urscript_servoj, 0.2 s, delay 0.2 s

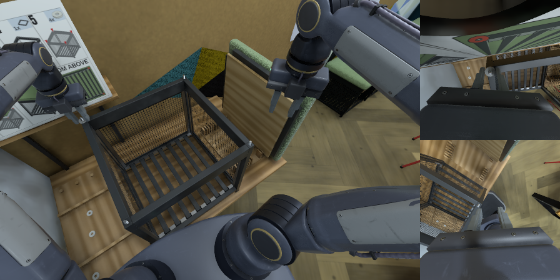R joints -17 -16 -14 102 -24 93 42, 289 -329 526, 3 0 -100, -64 -77 -2, 36. L joints -8 41 -2 62 -20 77 8, 598 205 399, 5 0 -100, -4 -100 0, 23. Torso joints 577. Base. Camera 39 -28 881, 53 -22 -82, -38 -92 0
servoj([-0.2969, -0.2826, -0.2390, 1.7801, -0.4216, 1.6230, 0.7337]) # right
rq_move(172) # right
servoj([-0.1321, 0.7218, -0.0284, 1.0741, -0.3410, 1.3421, 0.1402]) # left
rq_move(202) # left
set_torso([0.577])
set_base([0.000, 0.000, 0.0000])

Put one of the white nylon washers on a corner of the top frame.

servoj([-0.1386, 0.7064, -0.0260, 1.0557, -0.3403, 1.3785, 0.1276]) # left
rq_move(167) # left
set_base([0.000, 0.000, -0.0001])
